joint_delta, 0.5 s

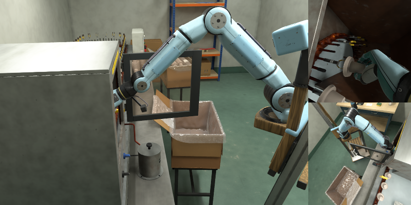R joints -35 40 9 95 -16 -13 -56, 795 459 1086, 76 7 -64, -9 100 0, 24, tips 14 27 124, 21 69 126, 4 64 125, -12 61 122, -27 63 109. Torso joints 704. Camera -39 1036 1574, 61 -68 -41, -75 -66 -2

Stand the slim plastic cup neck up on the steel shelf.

R508484512493493524506485t503517496i500485496m501496499r500500500l500498500
